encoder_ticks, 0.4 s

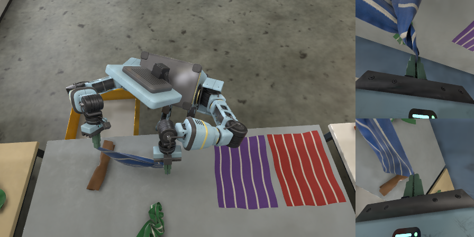R joints 145 34 -65 97 80 -102 -28, 571 -163 1158, 61 9 -79, 79 -5 61, 2. L joints 155 33 -82 93 87 -104 -97, 569 184 1144, 52 12 -85, -40 91 -12, 2. Torso joints 298. Base. Camera 707 327 2000, -41 -20 -89, -34 94 -5
3697,2439,1303,3153,2960,890,1727,2,3815,2421,1118,3102,3034,862,945,2,298,0,0,2048

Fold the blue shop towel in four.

3725,2406,1310,3121,2949,882,1725,0,3767,2453,1160,3091,3100,917,1052,0,297,0,0,2048
